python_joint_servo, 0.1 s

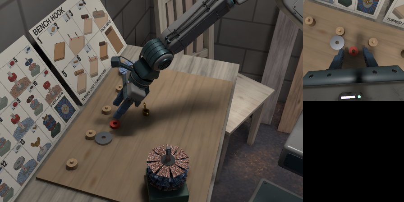R joints -10 48 33 89 -52 22 -149, 637 378 84, 42 34 -84, 65 -76 1, 48. Torso joints 529. Base. Camera 118 955 767, 43 -63 -65, -82 -57 1
arm.servo_j([-0.180, 0.831, 0.575, 1.560, -0.904, 0.383, -2.607])
arm.gripper.move(0.048)
torso.move(0.529)
base.move(0.000, 0.000, 0.000)

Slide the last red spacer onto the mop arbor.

arm.servo_j([-0.197, 0.852, 0.559, 1.545, -0.915, 0.374, -2.596])
